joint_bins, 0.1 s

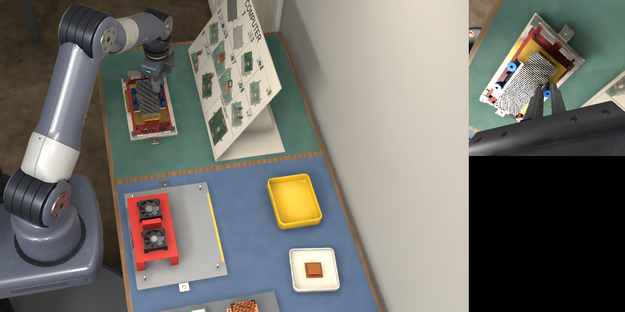R joints -53 49 72 0 59 -94, 376 424 879, 0 0 -100, 54 84 0, 15. Torso joints 484. Base. Camera 236 -845 2269, 17 57 -80, 98 -21 6

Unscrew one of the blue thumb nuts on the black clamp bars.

128 128 127 128 129 170 66 128 128 128 128
